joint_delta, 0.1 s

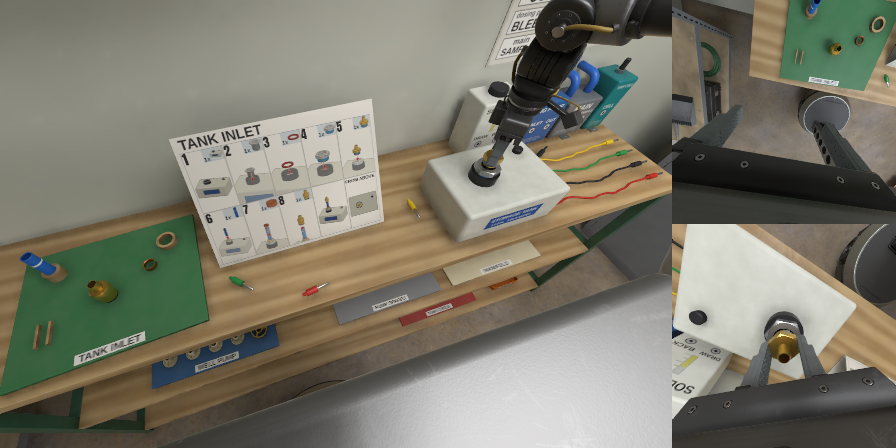R joints 118 58 -132 91 -72 15 -103, 501 -513 183, 0 1 -100, -69 73 0, 36. L joints -1 131 2 113 -72 37 120, 355 534 380, 0 0 -100, 0 -100 0, 110. Torso joints 738. Base. Camera 119 -22 643, 55 -17 -82, -30 -95 0

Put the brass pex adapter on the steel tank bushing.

R498500501501502499502490 B500500500
